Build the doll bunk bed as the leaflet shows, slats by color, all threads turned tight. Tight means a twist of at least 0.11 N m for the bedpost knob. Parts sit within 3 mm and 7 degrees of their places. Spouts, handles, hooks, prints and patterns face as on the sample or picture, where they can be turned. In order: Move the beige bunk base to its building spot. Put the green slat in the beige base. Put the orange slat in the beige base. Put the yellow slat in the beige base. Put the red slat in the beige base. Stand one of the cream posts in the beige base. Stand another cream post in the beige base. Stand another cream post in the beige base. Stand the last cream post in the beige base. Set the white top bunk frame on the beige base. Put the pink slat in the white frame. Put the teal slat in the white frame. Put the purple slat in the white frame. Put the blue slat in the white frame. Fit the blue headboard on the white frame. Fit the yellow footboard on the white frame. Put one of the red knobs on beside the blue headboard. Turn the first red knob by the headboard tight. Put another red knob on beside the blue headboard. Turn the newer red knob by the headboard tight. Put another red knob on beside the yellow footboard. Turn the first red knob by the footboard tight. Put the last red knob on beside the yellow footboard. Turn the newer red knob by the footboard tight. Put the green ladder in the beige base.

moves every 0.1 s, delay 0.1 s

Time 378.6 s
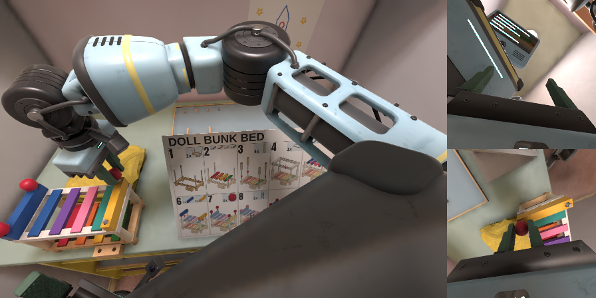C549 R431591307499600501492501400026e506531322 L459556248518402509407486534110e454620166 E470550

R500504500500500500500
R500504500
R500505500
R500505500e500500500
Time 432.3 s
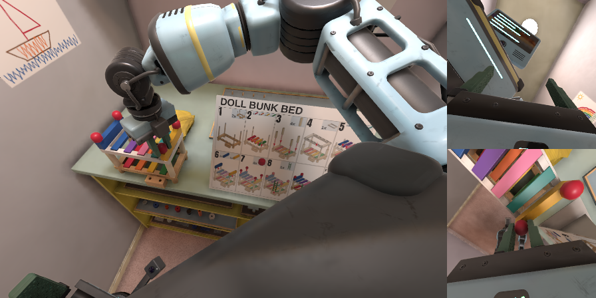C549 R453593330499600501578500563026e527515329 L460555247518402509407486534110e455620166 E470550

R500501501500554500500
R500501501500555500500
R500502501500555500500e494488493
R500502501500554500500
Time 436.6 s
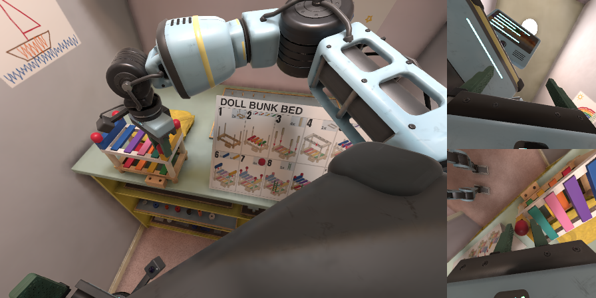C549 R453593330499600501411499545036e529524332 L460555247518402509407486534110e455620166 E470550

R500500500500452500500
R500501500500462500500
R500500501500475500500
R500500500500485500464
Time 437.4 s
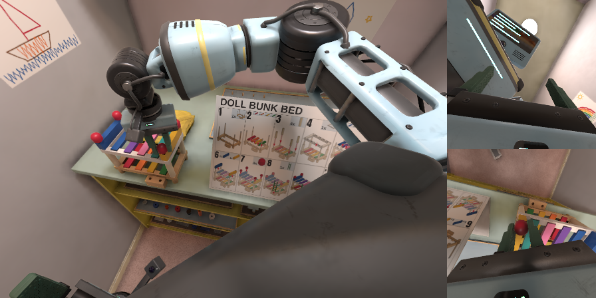C549 R453593330499600501403499474026e529527332 L459555247518402509407486534110e455620166 E470550

hold
R500500500500515500500
R500501500500531500500
R500501500500542500500e497493498
R500501500500547500500
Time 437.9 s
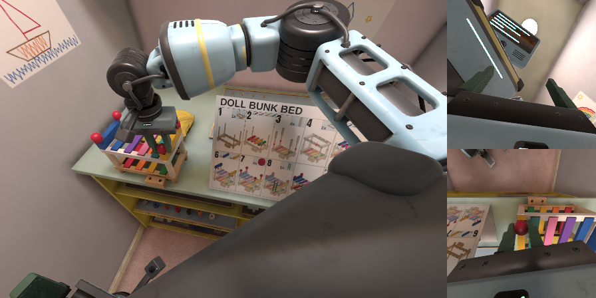C549 R453593330499600501401499512026e529525332 L459555247518402509407486534110e454620166 E470550

R500501500500550500500
R500501500500551500500
R500501500499551500500
R500501500499551500500e499493498
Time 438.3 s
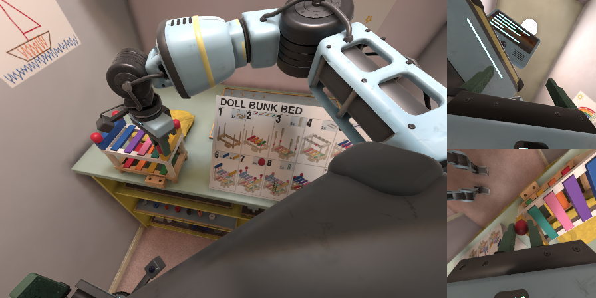C549 R453593330499600501436499577026e529523332 L459555247518402509407486534110e455620166 E470550

R499501500500551500500
R499501500500551500500
R499501500500551500500
R499501500500551500500e498492497
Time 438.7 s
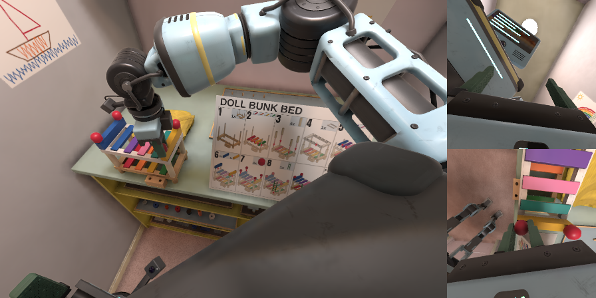C549 R453593330499600501506499600026e528520331 L459555247518402509407486534110e454620166 E470550

R499501500500551500500
R499501501500551500500
R499501501499551500500e497490496
R499501501499551500500
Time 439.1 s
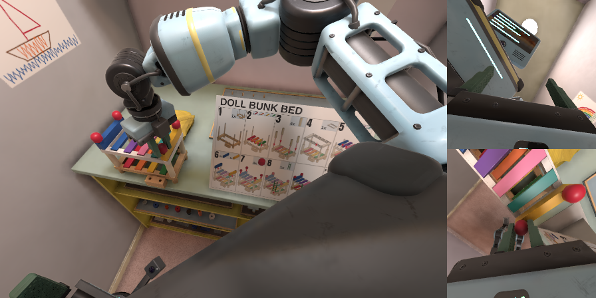C549 R453593330499600501573500569026e527516329 L460555247518402509407486534110e454620166 E470550

R500501501500551500500
R500501501500551500500
R500501501500551500500
R500501501500551500500
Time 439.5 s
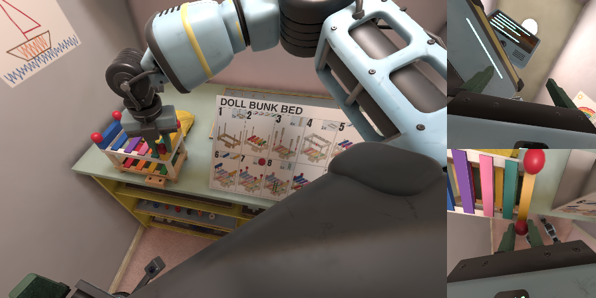C549 R453593330499600501600501500026e526512327 L460555247518402509407486534110e455620166 E470550

R500501501500551500500
R500501501500550500500
R500501501500543500500e495489493
R500502501500534500500
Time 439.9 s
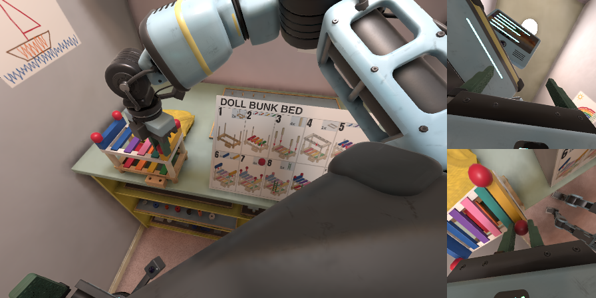C549 R453593330499600501576501435026e524508325 L460555247518402509407486534110e455620166 E470550

R500502500500525499500
R500501500500518500500
R500501500500511500500
R500501500500506500500
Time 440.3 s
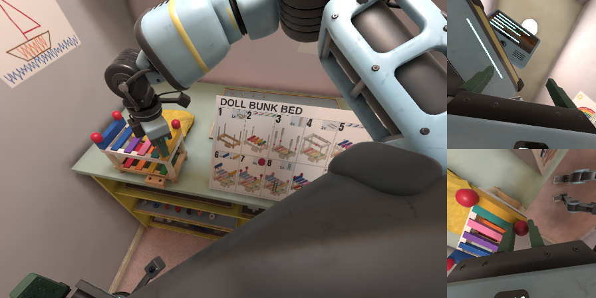C549 R453593330499600501555501417026e523507323 L459555247518402509407486534110e455620166 E470550

R500501500500504500500
R500501500500503500500
R500501500500503500500
hold
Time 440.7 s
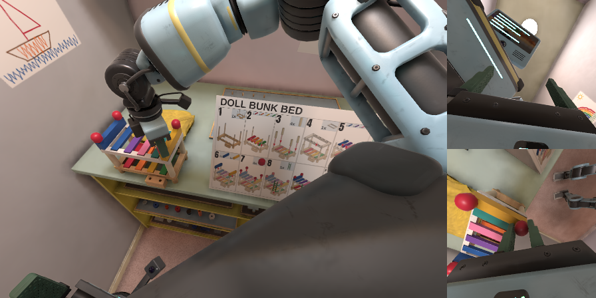C549 R453593330499600501551501414026e523506323 L459555247518402509407486534110e455620166 E470550

hold
R500501500500501500510
R500501500500501500509
hold
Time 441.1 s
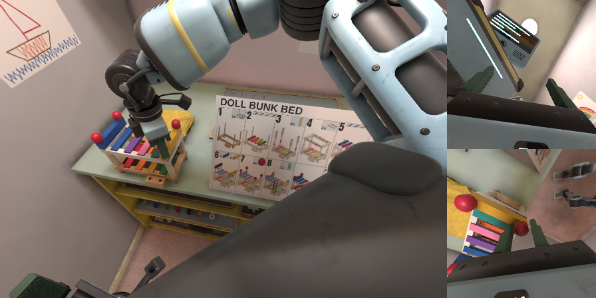C549 R453593330499600501550501414036e523506323 L460555247518402509407486534110e455620166 E470550

hold
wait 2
R500486500
R500470500
R500453500
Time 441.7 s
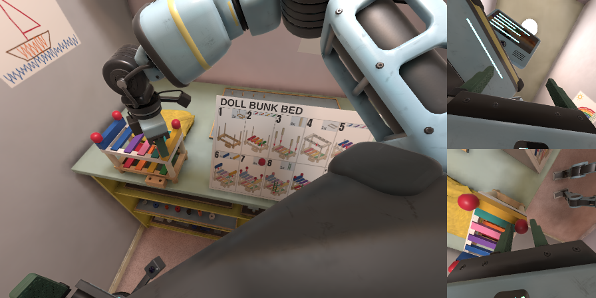C549 R453587330499600501550501413035e524503322 L460555247518402509407486534110e455620166 E470550

R500442500
R501435502
R504436505500498501500
R512444515501492503500
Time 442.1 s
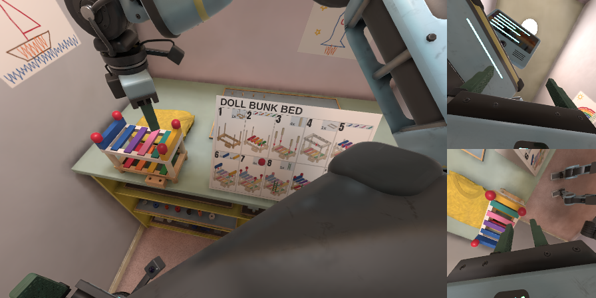C549 R454561331498600501551502414035e530494318 L460555247518402509407486534110e455620166 E470550

R522456528501485505524
R531478541502479507500
R536499548504476509500
R538512550505475509500e548518517
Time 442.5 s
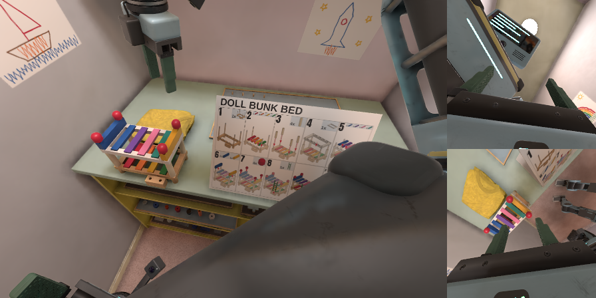C549 R466550347488599503572511432059e546495323 L459555247518402509407486534110e455620166 E470550

R538517549506475509500
R538518549507475509500
R538519548508475509500
R541518546509475508500
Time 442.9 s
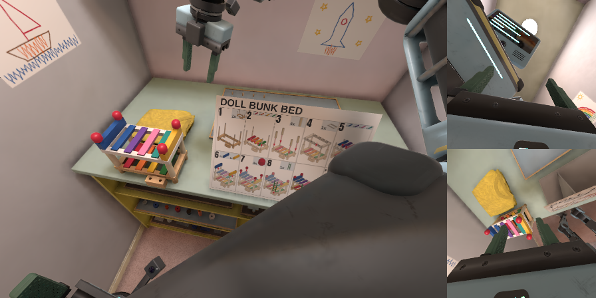C549 R482557368473596505589527464059e565506329 L459555247518402509407486534110e455620166 E470550

R544519542511474508500
R547518538512474509500
R550519533513474509500e543526494
R553519527515474509500
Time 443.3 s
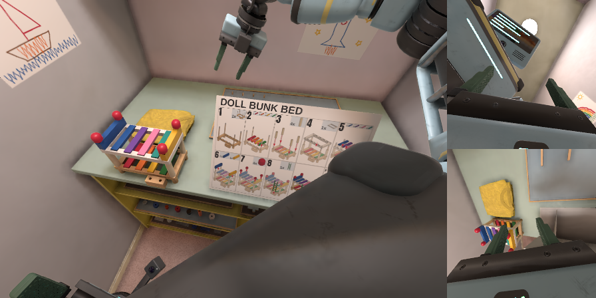C549 R503566384459591508591541505059e583518329 L460555247518402509407486534110e455620166 E470550

R555519521516474509500
R558519515516474508500
R560520509517475508500
R560518503518477508500
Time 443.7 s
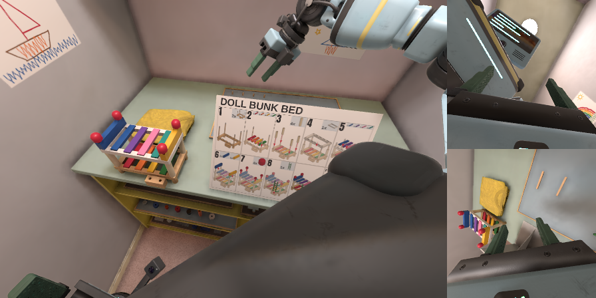C549 R528574391445583511576545548059e602531322 L460555247518402509407486534110e455620166 E470550

R560517498519478507500
R560517493519479506500
R560517489519480506500
R559517488519481507500
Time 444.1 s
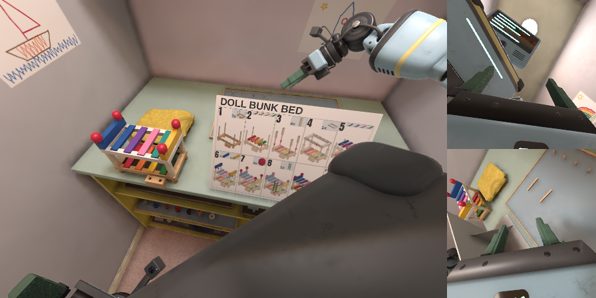C549 R554581389433573513552533579059e617539309 L460555247518402509407486534110e455620166 E470550

R559518488519482507500
R558522489520483506500
R554528489519485505500
R545540491516488504500
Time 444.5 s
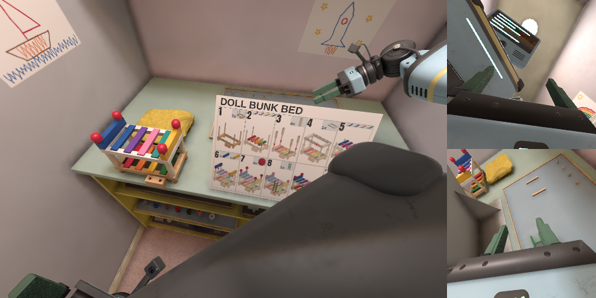C549 R579591384424563515528512595059e625543300 L460555247518402509407486534110e455620166 E470550

R534550493513490503500
R521557497509494502500
R510559499505497501500e480510526
R503549499
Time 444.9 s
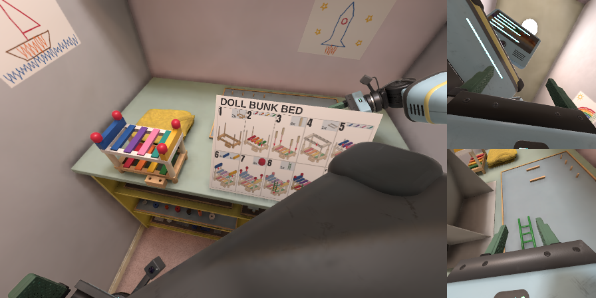C549 R589615381420558515518500598059e619546307 L460555247518402509407486534110e455620166 E470550

R500533501
R500518499
R500506500
hold
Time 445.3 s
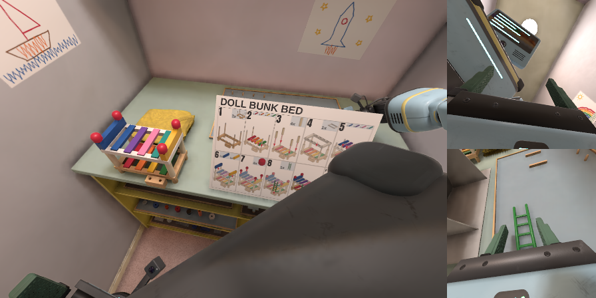C549 R590624381420558515518499598059e615550311 L460555247518402509407486534110e455620166 E470550

hold
hold
hold
R493504501
R485509502
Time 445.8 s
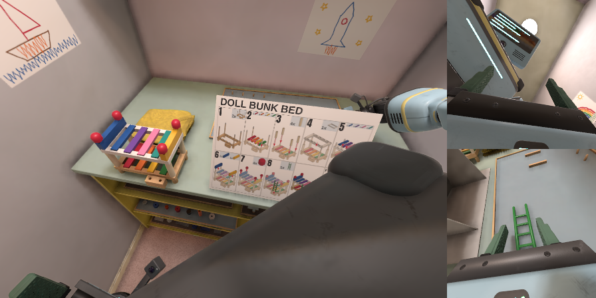C549 R589624382420558515518499598059e615550312 L460555247518402509407486534110e455620166 E470550

R480511503
R481511504e495507504
R484509503
R488507502
